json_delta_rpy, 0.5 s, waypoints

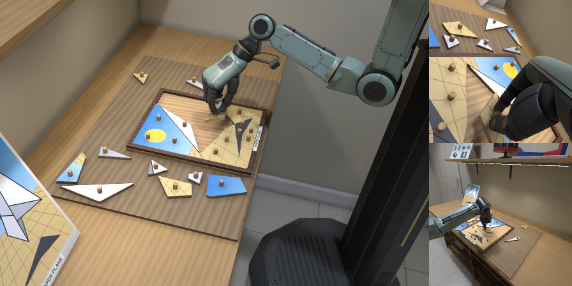R 468 -116 92, 0 -1 -100, 92 38 0, 0, tips 19 44 149, 21 70 150, 8 53 81, -13 50 72. Base. Camera 624 994 895, -11 -76 -64, -99 7 8

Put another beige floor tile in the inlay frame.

{"arm": {"position": {"x": 35.1, "y": 59.5, "z": 0.0}, "rotation": {"roll": 0.9, "pitch": 0.1, "yaw": 35.4}, "thumb": {"thumb_x": 0.6, "thumb_y": 7.0, "thumb_z": -1.8}, "index": {"index_x": 1.0, "index_y": -6.8, "index_z": -1.9}, "middle": {"middle_x": 0.0, "middle_y": -0.1, "middle_z": -0.2}, "ring": {"ring_x": 0.0, "ring_y": -0.1, "ring_z": 0.3}}}
